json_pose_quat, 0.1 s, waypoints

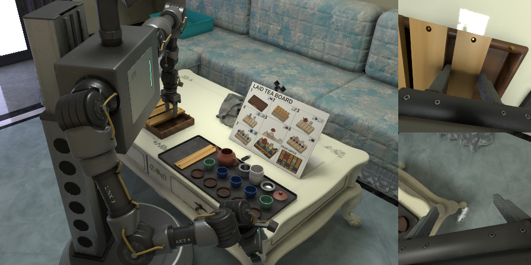R 559 -189 547, 47 14 -87, 13 -99 -9, 110. L 23 666 505, 0 0 -100, 80 -60 0, 53. Base. Camera 522 -1008 1505, -17 82 -54, 98 21 0
{"right": {"position": [0.559, -0.189, 0.547], "rotation": [0.061, -0.965, -0.052, -0.248], "gripper": 0.110}, "left": {"position": [0.023, 0.666, 0.505], "rotation": [0.000, -0.893, -0.449, 0.000], "gripper": 0.053}, "base": [0.000, 0.000, 0.000]}

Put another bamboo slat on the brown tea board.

{"right": {"rotation": [0.061, -0.966, -0.050, -0.246]}, "left": {"position": [0.024, 0.665, 0.505], "rotation": [0.002, -0.893, -0.450, -0.003], "gripper": 0.059}}
